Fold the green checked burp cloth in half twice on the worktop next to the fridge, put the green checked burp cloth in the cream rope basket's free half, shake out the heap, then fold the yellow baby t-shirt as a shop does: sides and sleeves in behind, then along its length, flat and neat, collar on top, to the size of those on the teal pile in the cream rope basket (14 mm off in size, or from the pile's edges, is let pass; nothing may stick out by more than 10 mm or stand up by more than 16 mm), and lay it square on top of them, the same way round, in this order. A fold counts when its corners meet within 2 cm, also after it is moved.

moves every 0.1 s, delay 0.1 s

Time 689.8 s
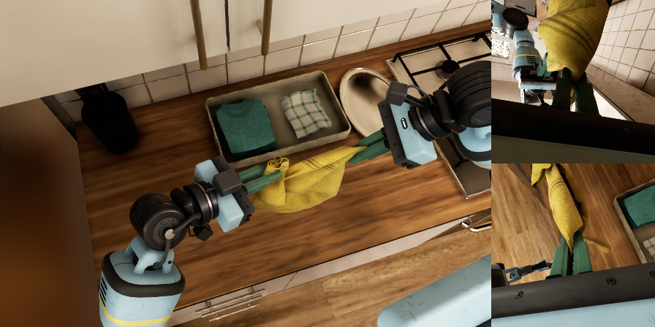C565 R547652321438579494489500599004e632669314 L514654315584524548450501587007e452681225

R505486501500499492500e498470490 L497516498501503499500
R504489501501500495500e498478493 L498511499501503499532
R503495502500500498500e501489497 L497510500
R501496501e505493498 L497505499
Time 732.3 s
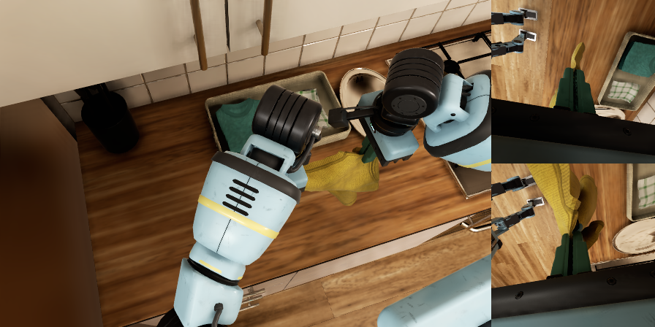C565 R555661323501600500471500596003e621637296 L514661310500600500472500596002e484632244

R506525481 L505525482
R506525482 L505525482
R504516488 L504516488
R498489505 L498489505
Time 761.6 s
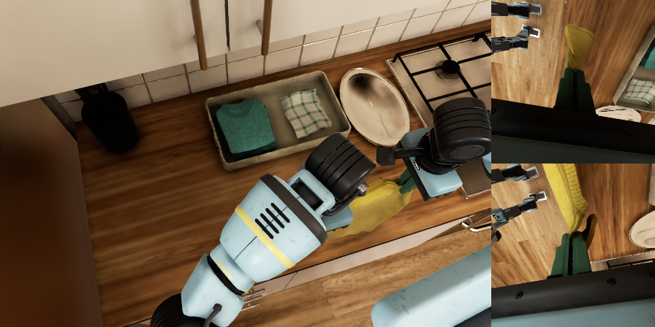C565 R576673314500600500471500596002e650638304 L532673301500600500471500596002e480641248

hold
hold
hold
hold
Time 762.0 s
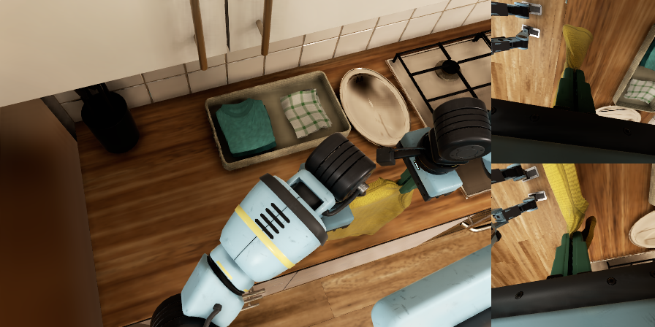C565 R576673314500600500471500596002e650638304 L532673301500600500471500596002e480641248

hold
hold
hold
hold
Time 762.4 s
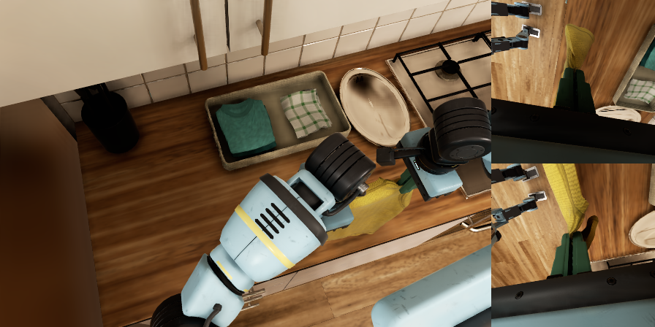C565 R576673314500600500471500596002e650638304 L532673301500600500471500596002e480641248

hold
hold
hold
hold
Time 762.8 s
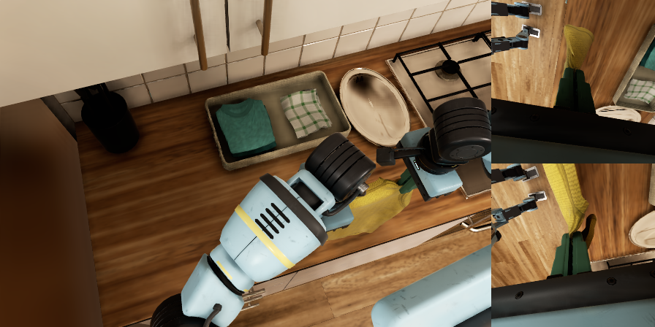C565 R576673314500600500471500596002e650638304 L532673301500600500471500596002e480641248

hold
hold
hold
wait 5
R502500493500503500500 L502500493500497500500
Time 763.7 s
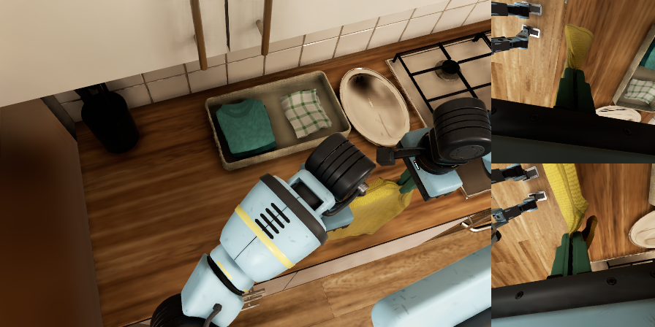C565 R576673314500600500471500596002e650638304 L532673301500600500471500596002e480641248

R504500485500506500500 L505500485500494500500
R506499477500509500500e509492494 L507500477500491500500
R508500473500511500500e511490492 L508500473499489500500
R508501473499512500500e510491493 L508501474499488500500e495492486
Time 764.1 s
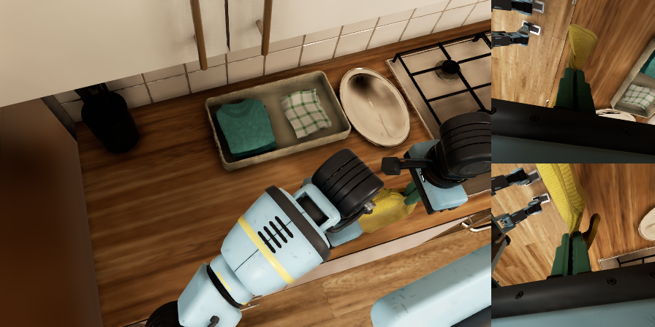C565 R578673307500600500482500598002e652637303 L534673294500600500461500592002e478640245

R507501476499512500500 L508501476500488500500
R506501480500512499500 L507502480500488500500
R505503483499513499500 L506504483499488499500
R503505486499514500500 L505505486500487499500
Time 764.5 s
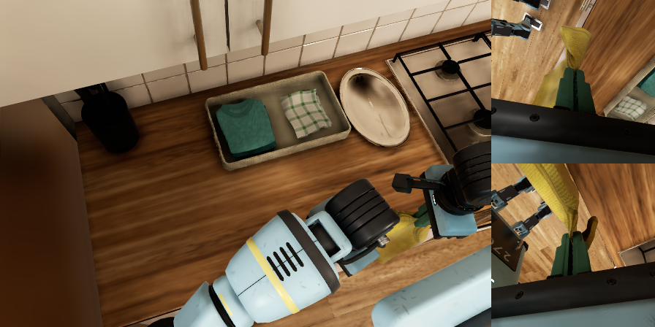C565 R581673297501600500500500600002e656633300 L538674284500600500444500583002e477637240

R503508488500514500500 L504508489500485500500
R503513489500515500500e503504503 L504513490499484500500
R502518490500516500500e503507505 L503518490500485500500
R501523492500516500500 L503522492500485500500
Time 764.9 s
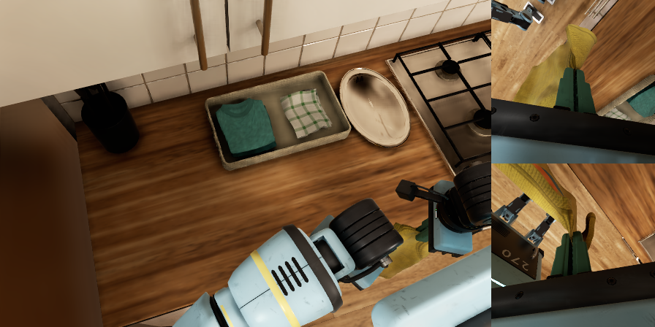C565 R582678291500600500522500597002e658633299 L539678278500600500427500569002e475636237

R502525493500515500500 L502525494500484500500
R501524495500514500500 L502524496500486500500e495509505
R501524498500512500500 L501524498500488500500
R500525500500507500500 L500525500500493500500
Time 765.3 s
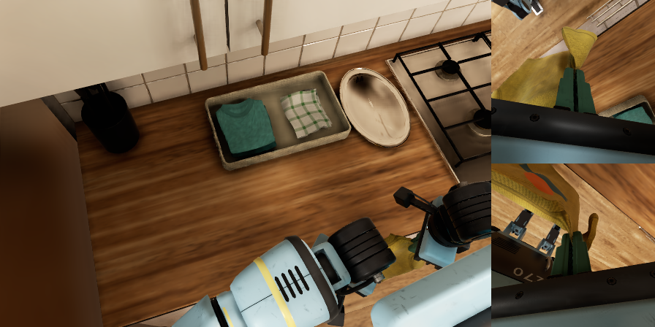C565 R583689289500600500544500590002e659634300 L540689276500600500414500551002e473638237

R500527501 L499527501
R499528502e497508506 L499528502
R499528503 L500527502
R499526503 L500526503
